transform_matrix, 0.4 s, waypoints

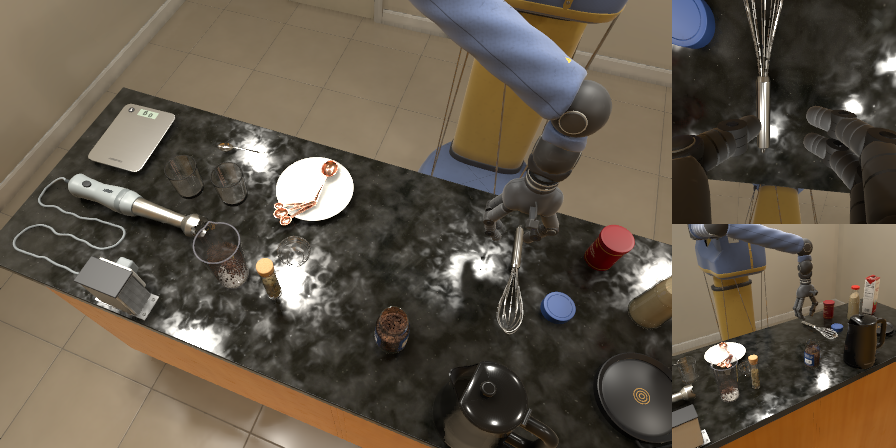R 788 80 93, 5 0 -100, 7 -100 1, 45, tips 0 -35 176, 15 32 178, -15 33 178. Camera 1410 -52 1032, -46 -22 -86, -37 93 -4
matrix: 0.997 0.068 0.045 0.788 0.068 -0.998 -0.002 0.080 0.045 0.005 -0.999 0.093; gripper: 0.045; thumb: 0.000 -0.035 0.176; index: 0.015 0.032 0.178; middle: -0.015 0.033 0.178

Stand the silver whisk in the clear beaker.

matrix: 0.996 0.068 0.066 0.788 0.067 -0.998 0.006 0.112 0.066 -0.001 -0.998 0.070; gripper: 0.048; thumb: 0.000 -0.037 0.176; index: 0.015 0.034 0.178; middle: -0.015 0.034 0.178
